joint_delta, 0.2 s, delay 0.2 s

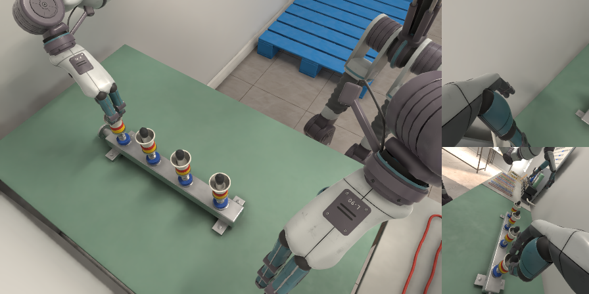R joints 90 47 -77 68 115 -76 -78, 785 -306 188, 2 0 -100, -3 100 0, 17, tips 21 39 153, 34 76 154, 9 76 154. L joints 66 43 -34 112 43 -95 39, 730 241 323, 0 0 -100, -100 0 0, 119, tips 21 13 152, 30 -130 154, 6 -130 154. Torso joints 523. Base. Camera 900 271 794, -35 -43 -83, -77 64 -2

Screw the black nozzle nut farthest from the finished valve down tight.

R504477501467504452447494t500499500i500493500m500492500 L499500500498501502499500 B500500500
